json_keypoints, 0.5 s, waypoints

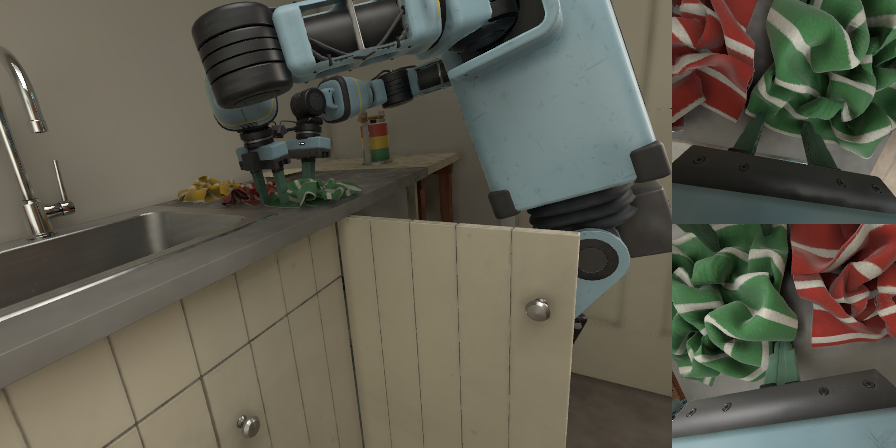R 479 134 925, 1 21 -98, 100 -4 0, 0. L 466 277 928, 0 -14 -99, -100 3 -1, 51. Base. Camera -90 838 1064, 56 -79 -26, -83 -55 -12
{"right": {"points": [478.8, 108.7, 1042.7, 469.4, 134.3, 925.4, 489.4, 133.5, 925.4]}, "left": {"points": [465.7, 293.7, 1046.6, 430.8, 278.0, 927.5, 501.2, 275.8, 928.0]}, "base": [0.0, 0.0, 0.000]}

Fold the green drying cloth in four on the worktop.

{"right": {"points": [478.9, 108.7, 1039.6, 469.5, 134.4, 922.3, 489.4, 133.6, 922.2]}, "left": {"points": [466.2, 293.3, 1041.2, 431.3, 277.6, 922.1, 501.8, 275.4, 922.6]}, "base": [-0.1, 0.0, 0.000]}
